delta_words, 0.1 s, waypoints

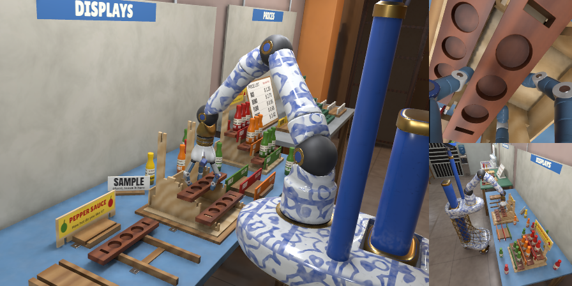R 2 597 1323, -2 100 1, -88 -2 47, 66, tips 0 -48 147, 30 22 146, -31 22 146. Base. Camera 715, 3 32 95, 100 -9 0

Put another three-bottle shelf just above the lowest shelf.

R down 7 ccw 1 tipright 1 close 17t500518497i489488496m512488496 B500500500
